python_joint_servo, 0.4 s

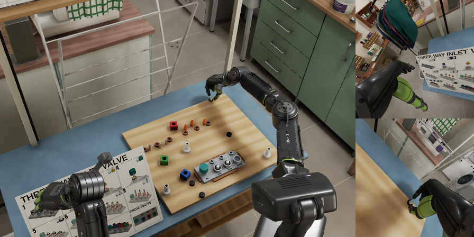R joints 103 76 -116 43 115 -45 -20, 475 -731 57, 4 -1 -100, 94 -35 4, 10, tips 15 29 124, 15 65 125, 7 43 74, -10 40 66, -21 39 59. L joints 117 29 -74 72 78 -97 41, 567 163 371, 0 0 -100, -100 0 0, 96, tips 15 12 123, 21 -106 124, 4 -106 125, -13 -107 122, -28 -104 102. Torso joints 390. Base. Camera 112 527 1287, 26 -63 -73, -91 -42 3
right.servo_j([1.797, 1.325, -2.025, 0.745, 2.003, -0.794, -0.352])
right.gripper.move(0.010)
right.move_thumb(0.015, 0.029, 0.124)
right.move_index(0.015, 0.065, 0.125)
right.move_middle(0.007, 0.043, 0.074)
right.move_ring(-0.010, 0.040, 0.066)
right.move_little(-0.021, 0.039, 0.059)
left.servo_j([2.035, 0.509, -1.297, 1.259, 1.362, -1.695, 0.718])
left.gripper.move(0.096)
left.move_thumb(0.015, 0.012, 0.123)
left.move_index(0.021, -0.106, 0.124)
left.move_middle(0.004, -0.106, 0.125)
left.move_ring(-0.013, -0.107, 0.122)
left.move_little(-0.028, -0.104, 0.102)
torso.move(0.390)
base.move(0.000, 0.000, 0.000)

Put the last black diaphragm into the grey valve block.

right.servo_j([1.744, 1.264, -2.013, 0.635, 2.050, -0.786, -0.371])
right.move_middle(0.006, 0.043, 0.073)
right.move_ring(-0.010, 0.041, 0.065)
left.servo_j([2.035, 0.510, -1.297, 1.261, 1.363, -1.696, 0.718])
